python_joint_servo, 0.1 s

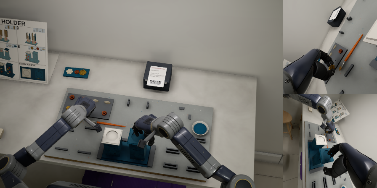R joints 42 91 -66 99 91 -77 6, 483 -84 213, 0 -1 -100, 62 78 -1, 46, tips 15 18 124, 24 79 126, 7 77 125, -10 40 65, -22 39 59. L joints 37 65 -69 86 32 -74 17, 630 196 82, 17 26 -95, -95 30 -9, 14, tips 16 -33 124, 24 -61 125, 6 -62 125, -9 -40 59, -20 -38 55. Torso joints 487. Base. Camera -311 -239 1621, 57 12 -81, 18 -98 -2
right.servo_j([0.738, 1.587, -1.156, 1.722, 1.588, -1.339, 0.097])
right.gripper.move(0.046)
right.move_thumb(0.015, 0.018, 0.124)
right.move_index(0.024, 0.079, 0.126)
right.move_middle(0.007, 0.077, 0.125)
right.move_ring(-0.010, 0.040, 0.065)
right.move_little(-0.022, 0.039, 0.059)
left.servo_j([0.644, 1.138, -1.198, 1.508, 0.567, -1.285, 0.303])
left.gripper.move(0.014)
left.move_thumb(0.016, -0.033, 0.124)
left.move_index(0.024, -0.061, 0.125)
left.move_middle(0.006, -0.062, 0.125)
left.move_ring(-0.009, -0.040, 0.059)
left.move_little(-0.020, -0.038, 0.055)
torso.move(0.487)
base.move(0.000, 0.000, 0.000)

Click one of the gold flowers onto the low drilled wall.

right.servo_j([0.631, 1.560, -1.176, 1.598, 1.599, -1.326, -0.048])
right.gripper.move(0.038)
right.move_thumb(0.015, 0.025, 0.123)
right.move_index(0.024, 0.074, 0.125)
right.move_middle(0.007, 0.073, 0.124)
right.move_ring(-0.011, 0.040, 0.065)
right.move_little(-0.021, 0.039, 0.059)
left.servo_j([0.709, 1.126, -1.258, 1.638, 0.531, -1.287, 0.224])
left.gripper.move(0.000)
left.move_thumb(0.016, -0.043, 0.120)
left.move_index(0.023, -0.058, 0.124)
left.move_middle(0.006, -0.057, 0.123)
left.move_little(-0.020, -0.039, 0.054)
